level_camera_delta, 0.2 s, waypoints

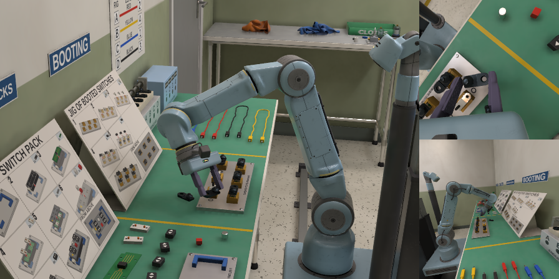R 0 667 1375, 39 81 -43, -75 0 -66, 48. Base. Camera 730, 1 36 93, 100 -2 0

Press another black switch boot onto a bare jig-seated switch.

R506492519499466494491
